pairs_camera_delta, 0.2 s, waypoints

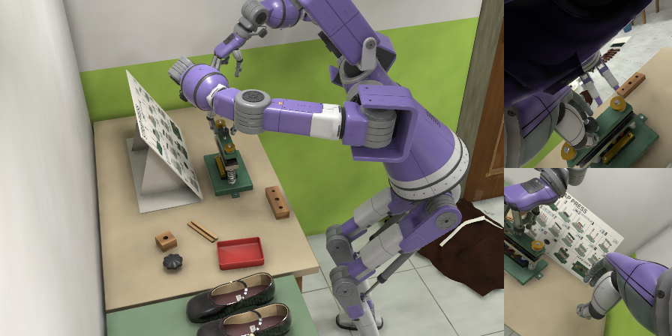R -79 -310 1998, 3 80 59, -95 21 -24, 43, tips 15 18 124, 24 76 125, 6 76 126, -10 41 66. L -84 -116 1823, 4 80 59, -100 6 -2, 35, tips 16 -22 124, 24 -72 126, 7 -72 126, -10 -40 61. Base. Camera 1155, -3 -80 -59

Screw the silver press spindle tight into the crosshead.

R: grip=+1 thumb thumb_x=+0 thumb_y=+0 thumb_z=+0 index index_x=+0 index_y=+0 index_z=+0 middle middle_x=+0 middle_y=+0 middle_z=+0 ring ring_x=+0 ring_y=+0 ring_z=+0 | L: position x=+0 y=+0 z=+0 rotation rx=-0.1 ry=+0.0 rz=+0.0 grip=+1 thumb thumb_x=+0 thumb_y=+1 thumb_z=+0 index index_x=+0 index_y=+0 index_z=+0 middle middle_x=+0 middle_y=+0 middle_z=-1 ring ring_x=+0 ring_y=+0 ring_z=+4 | base forward=+0 left=+0 turn_left=+0.0
